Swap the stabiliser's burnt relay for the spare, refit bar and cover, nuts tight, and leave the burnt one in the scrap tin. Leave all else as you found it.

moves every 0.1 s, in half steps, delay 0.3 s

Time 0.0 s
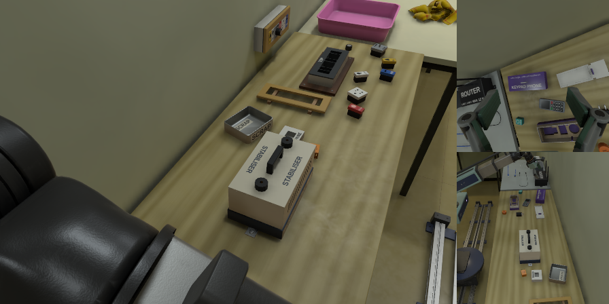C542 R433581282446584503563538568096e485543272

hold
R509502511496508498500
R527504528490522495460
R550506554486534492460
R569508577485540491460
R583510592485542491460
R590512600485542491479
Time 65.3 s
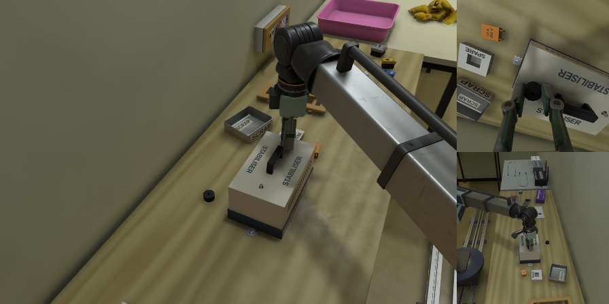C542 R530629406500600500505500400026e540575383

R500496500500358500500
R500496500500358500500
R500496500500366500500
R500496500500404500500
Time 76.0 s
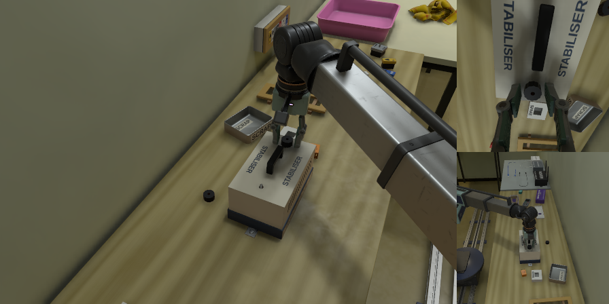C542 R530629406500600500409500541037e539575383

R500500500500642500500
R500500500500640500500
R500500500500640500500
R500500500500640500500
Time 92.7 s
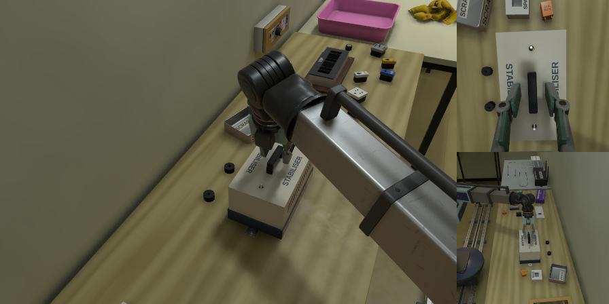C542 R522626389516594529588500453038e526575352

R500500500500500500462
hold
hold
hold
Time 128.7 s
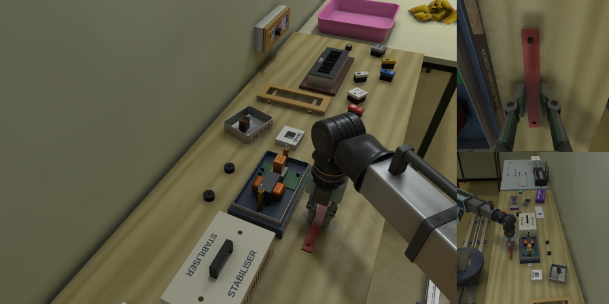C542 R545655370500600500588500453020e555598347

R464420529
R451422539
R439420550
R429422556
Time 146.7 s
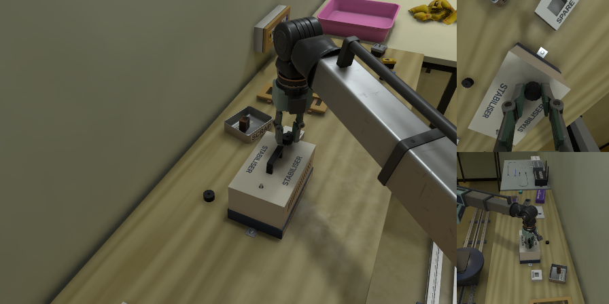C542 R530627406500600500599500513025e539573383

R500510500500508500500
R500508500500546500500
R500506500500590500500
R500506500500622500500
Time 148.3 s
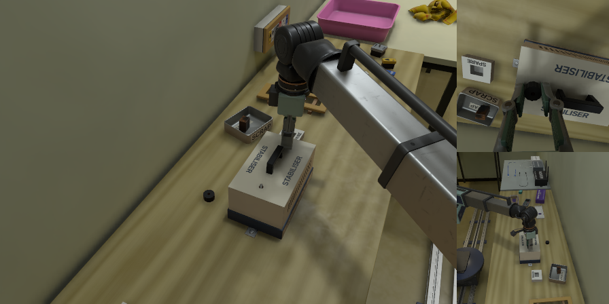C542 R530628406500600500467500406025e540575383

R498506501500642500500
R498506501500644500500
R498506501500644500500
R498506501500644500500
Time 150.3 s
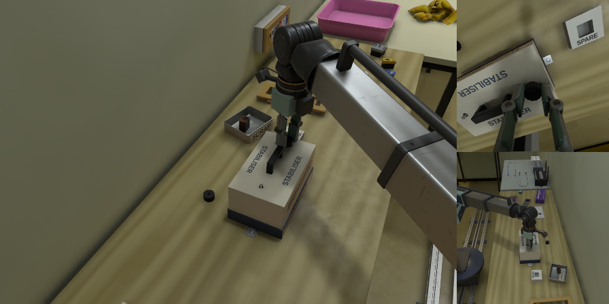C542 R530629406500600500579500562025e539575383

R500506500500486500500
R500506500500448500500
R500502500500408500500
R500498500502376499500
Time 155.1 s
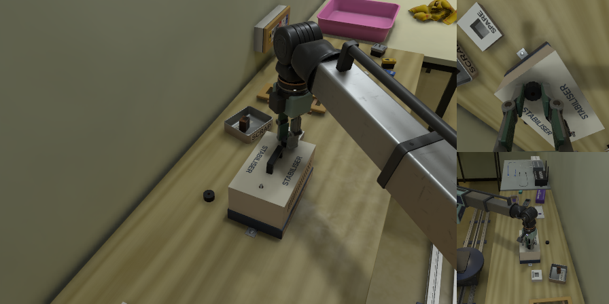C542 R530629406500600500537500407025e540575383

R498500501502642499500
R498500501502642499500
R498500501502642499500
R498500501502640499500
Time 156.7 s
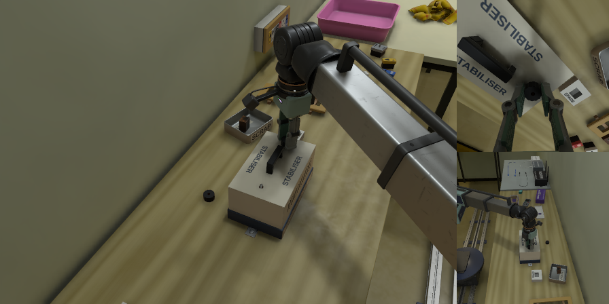C542 R530629406500600500478500597025e540575383

R500500500500634500500
R500500500500596500500
hold
hold
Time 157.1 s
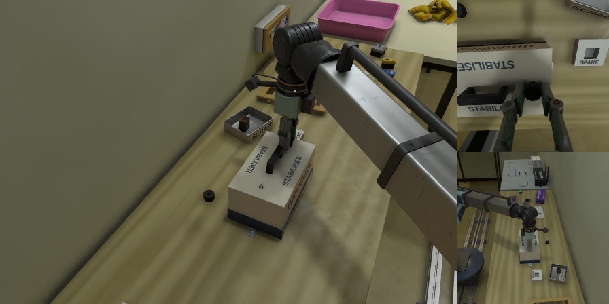C542 R530629406500600500556500583025e539575383

hold
hold
R500500500500498500511
R500500500500488500500
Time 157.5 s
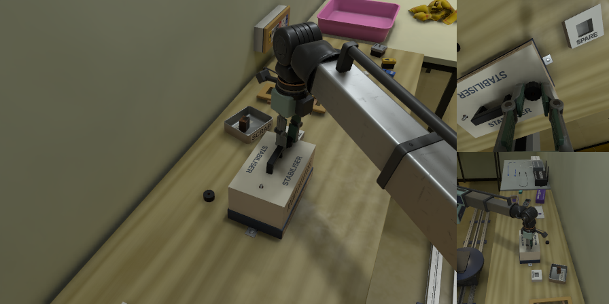C542 R530629406500600500579500561025e539575383

R500500500500448500500
R500500500500406500500
R500500500500376500500
R500500500500364500500
R500500500500360500500
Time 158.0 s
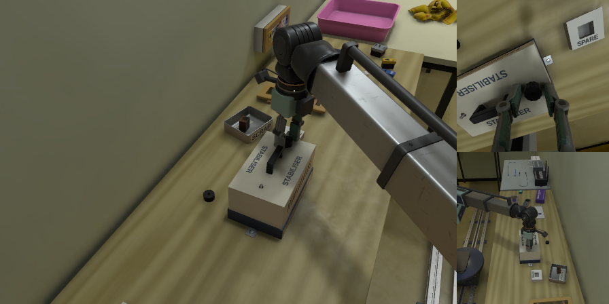C542 R530629406500600500574500567037e539575383

R500500500500360500500
R500500500500360500500
R500500500499360498500
R500500500499360498500
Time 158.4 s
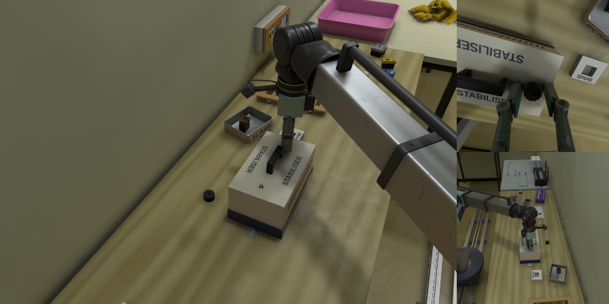C542 R530629406500600500508500600037e539575383

R500500500499360498500
R500500500500358500500
R500500500500358500500
R500500500500358500500
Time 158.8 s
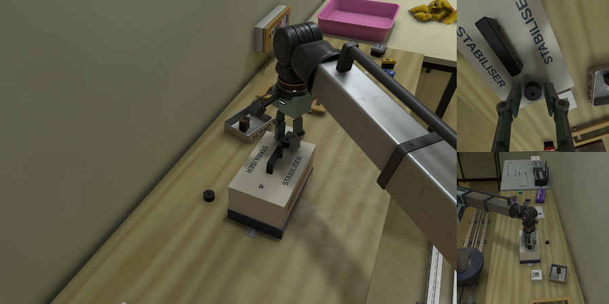C542 R530629406500600500433500574037e539575383

R500500500500360500500
R500500500500360500500
R500500500500360500500
R500500500499360498500
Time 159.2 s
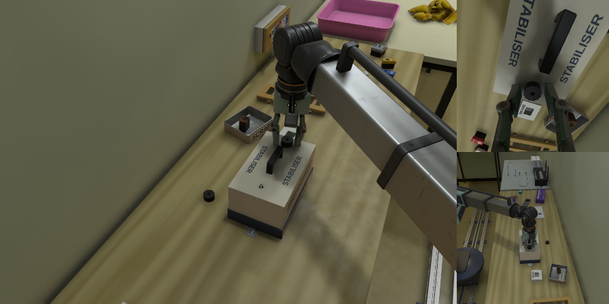C542 R530629406500600500400500501037e539575383

R500500500499360498500
R500500500500360500500
R500500500500360500500
R500500500500360500500
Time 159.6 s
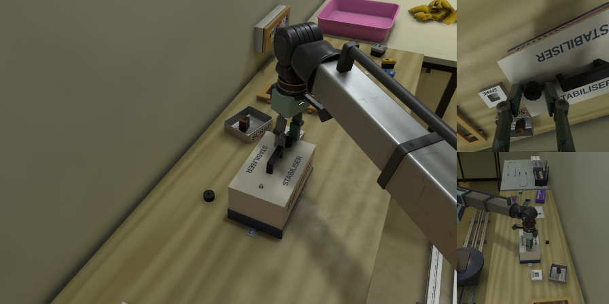C542 R530629406500600500431500428037e540575383

R500500500500358500500
R500500500500358500500
R500500500500358500500
R500500500500360500500
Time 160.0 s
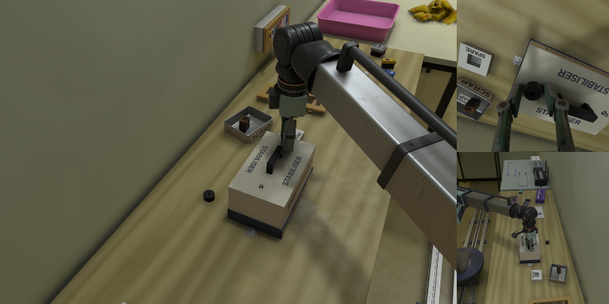C542 R530629406500600500505500400037e539575383

R500500500500360500500
R500500500500360500500
R500500500500366500500
R500500500500404500500
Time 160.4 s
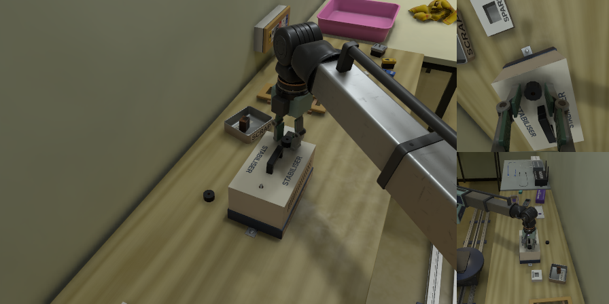C542 R530629406500600500577500436037e540575383

hold
hold
R500500500500496500463
hold
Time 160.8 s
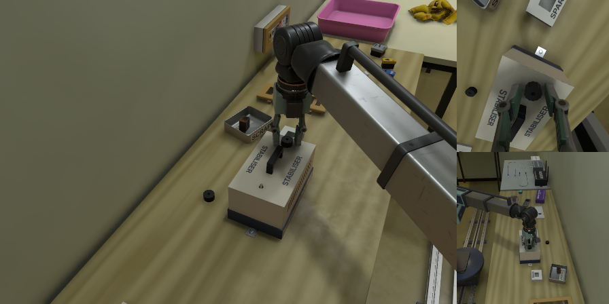C542 R530629406500600500600500506037e539575383

hold
hold
R500500500500508500500
R500500500500546500500
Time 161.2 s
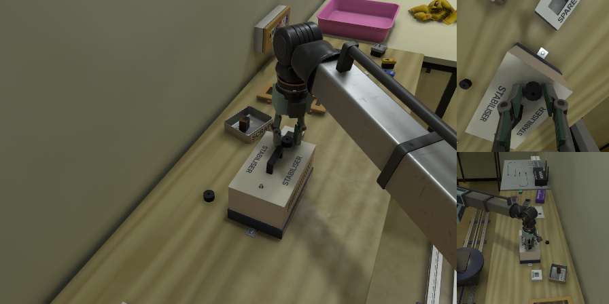C542 R530629406500600500599500514027e539575383

R500500500500590500500
R500500500500624500500
R500500500500638500500
R500500500500640500500
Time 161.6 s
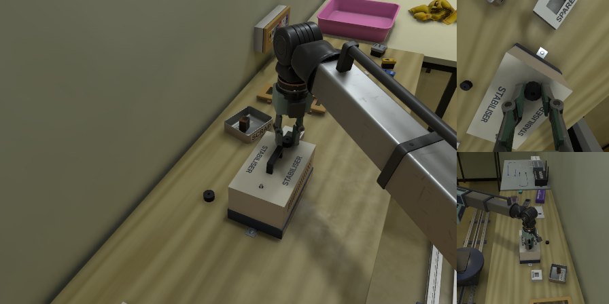C542 R530629406500600500600500507025e540575383

R500500500500640500500
R500500500500640500500
R500500500500642500500
R500500500500642500500
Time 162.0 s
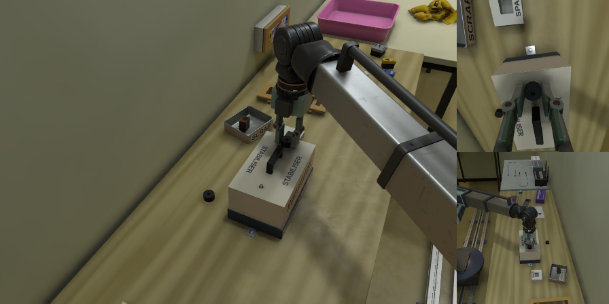C542 R530629406500600500578500437025e540575383

R500500500500642500500
R500500500500642500500
R500500500500642500500
R500500500500642500500
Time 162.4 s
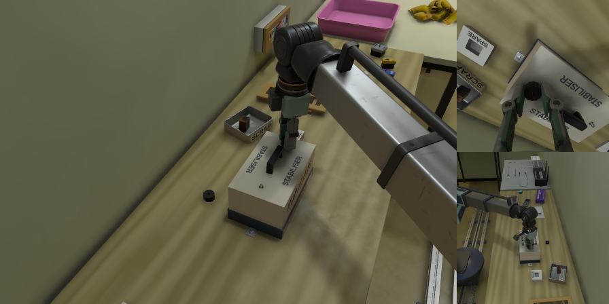C542 R530629406500600500507500400025e540575383

R500500500500642500500
R500500500500640500500
R500500500500640500500
R500500500500640500500
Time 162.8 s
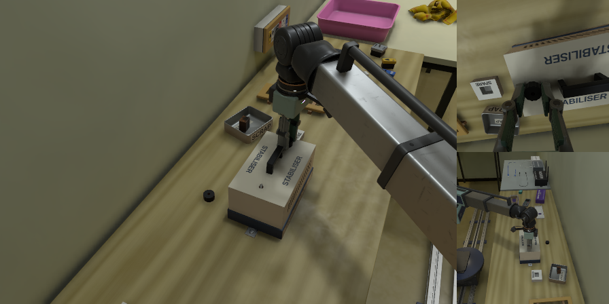C542 R530629406500600500432500427025e540575383

R500500500500642500500
R500500500500642500500
R500500500500642500500
R500500500500642500500
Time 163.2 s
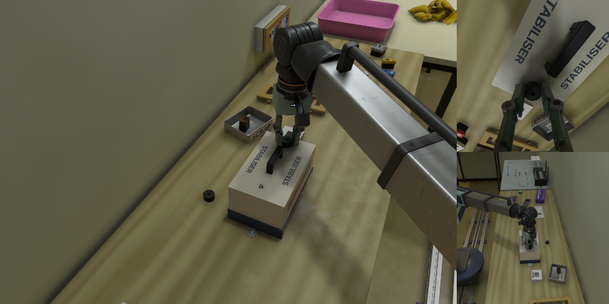C542 R530629406500600500400500500025e540575383

R500500500500642500500
R500500500500642500500
R500500500500642500500
R500500500500640500500
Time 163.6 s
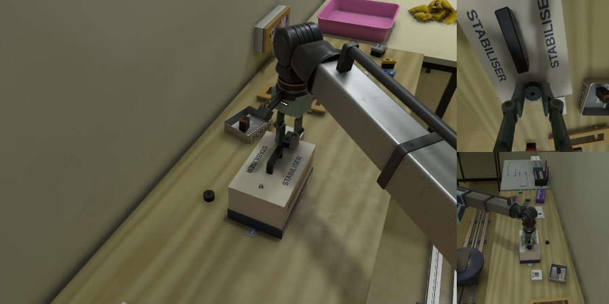C542 R530629406500600500432500574025e540576383

R500500500500640500500
R500500500500640500500
R500500500500634500500
R500500500500596500500
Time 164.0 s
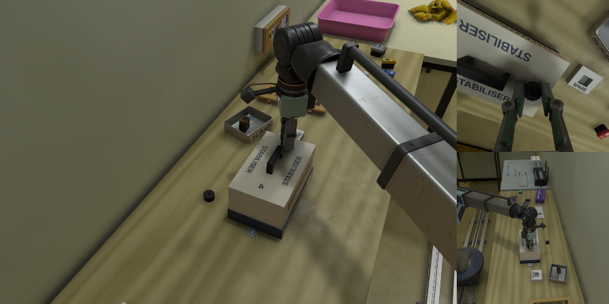C542 R530629406500600500508500600025e540576383

R500500500500552500500
hold
hold
hold
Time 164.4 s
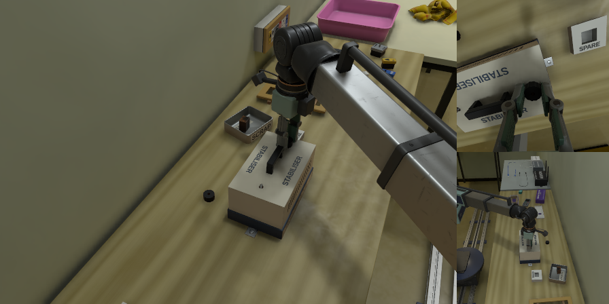C542 R530629406500600500574500567025e540576383

hold
R500500500500498500511
R500500500500486500500
R500500500500448500500
R500500500500406500500
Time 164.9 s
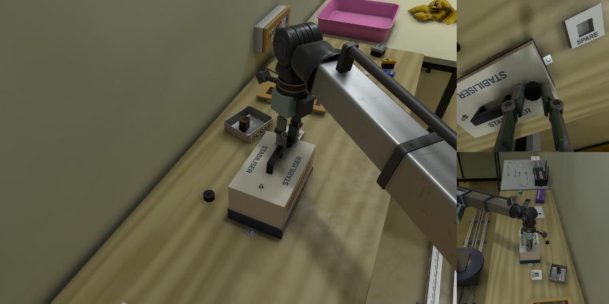C542 R530629406500600500579500561025e540576383

R500500500500376500500
R500500500500364500500
R500500500500362500500
R500500500500360500500
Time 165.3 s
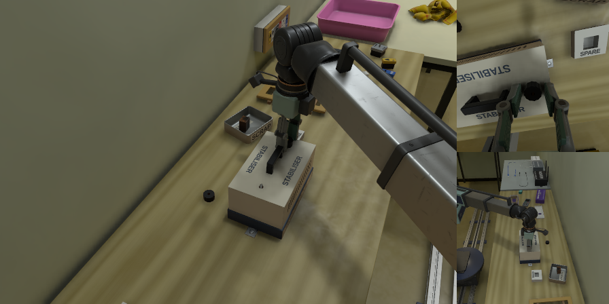C542 R530629406500600500555500584037e540576383

R500500500500360500500
R500500500500360500500
R500500500500360500500
R500500500500360500500
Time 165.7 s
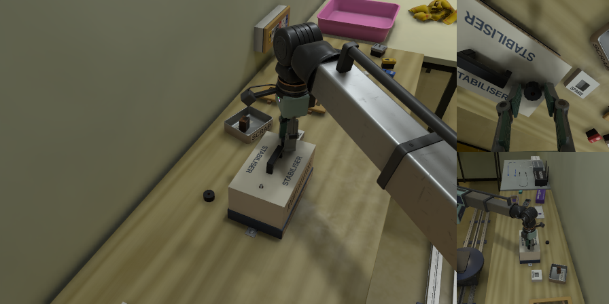C542 R530629406500600500478500597037e540576383

R500500500500358500500
R500500500500358500500
R500500500500360500500
R500500500500360500500
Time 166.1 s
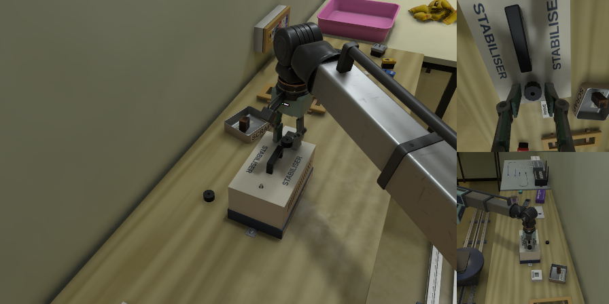C542 R530629406500600500414500550037e540576383

R500500500500360500500
R500500500500360500500
R500500500500360500500
R500500500500360500500
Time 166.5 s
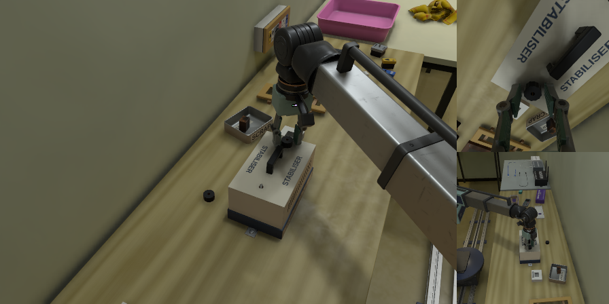C542 R530629406500600500404500471037e540576383

R500500500500358500500
R500500500502358499500
R500500500502360499500
R500500500500360500500
